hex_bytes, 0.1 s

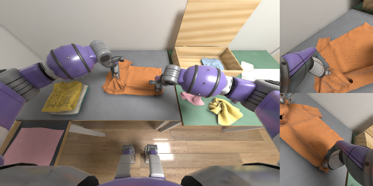R 111 523 300, 1 97 -24, -6 24 97, 0, tips 16 42 125, 22 55 126, 5 51 125, -13 47 121. L -143 477 375, 4 96 -29, 5 -29 -96, 0, tips 16 -38 125, 21 -51 126, 6 -48 126, -12 -47 122. Base. Head 0 62. Camera 570, 0 88 47, 100 0 0

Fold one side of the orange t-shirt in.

7FB82180D8317FF7F1FFF80080080080080080080080080080080080080F7868367E581279EFE8800800800800800800800800800800800800800800800800800
